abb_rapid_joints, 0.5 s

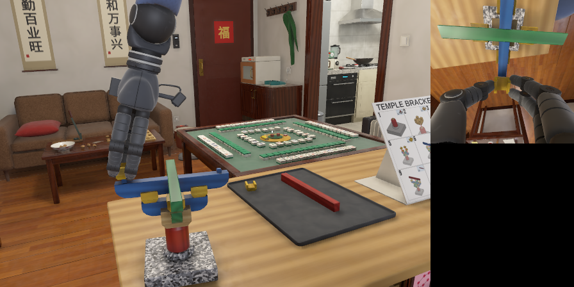R joints 111 -9 -106 87 -53 18 20, 661 412 235, 0 29 -96, -99 12 3, 27, tips 0 -26 176, 15 24 178, -15 24 178. Torso joints 693. Base. Camera 61 411 430, 92 -28 -27, -30 -95 -4
MoveAbsJ [111.2,-9.3,-106.4,86.8,-53.4,18.4,20.3], vmax, fine, tool0;
g_MoveTo 27.0;
Set_thumb [0.0,-25.7,175.9];
Set_index [15.2,23.6,177.9];
Set_middle [-15.2,23.9,177.8];
Set_torso [692.7];
Set_base [0.0,0.0,0.0];

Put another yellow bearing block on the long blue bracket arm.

MoveAbsJ [110.7,-9.4,-106.7,86.8,-53.2,17.9,20.2], vmax, fine, tool0;
g_MoveTo 12.0;
Set_thumb [0.0,-14.9,173.0];
Set_index [15.2,15.2,175.9];
Set_middle [-15.2,15.4,175.5];
